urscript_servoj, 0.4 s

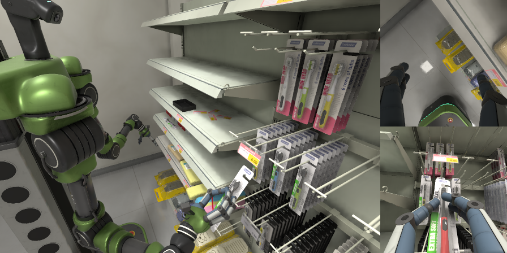R joints 53 -14 120 109 -84 -10, 454 -399 981, 84 -8 53, -16 -98 10, 9, tips 0 -16 146, 12 5 145, -12 16 147. L joints 55 10 93 42 -95 83, 422 571 634, 16 17 -97, 72 -70 0, 126, tips 0 75 145, 12 -74 147, -12 -74 147. Torso joints 436. Camera 180 -714 1418, 39 80 -45, 90 -44 -1
servoj([0.9214, -0.2361, 2.1028, 1.9101, -1.4689, -0.1821]) # right
rq_move(237) # right
set_thumb([0.000, -0.016, 0.146]) # right
set_index([0.012, 0.005, 0.145]) # right
set_middle([-0.012, 0.016, 0.147]) # right
servoj([0.9586, 0.1699, 1.6193, 0.7276, -1.6618, 1.4426]) # left
rq_move(0) # left
set_thumb([0.000, 0.075, 0.145]) # left
set_index([0.012, -0.074, 0.147]) # left
set_middle([-0.012, -0.074, 0.147]) # left
set_torso([0.436])

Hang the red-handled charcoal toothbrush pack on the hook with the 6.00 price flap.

servoj([0.8834, -0.1576, 2.0861, 1.9331, -1.4456, -0.2305]) # right
rq_move(255) # right
set_thumb([0.000, -0.012, 0.144]) # right
set_middle([-0.012, 0.009, 0.144]) # right
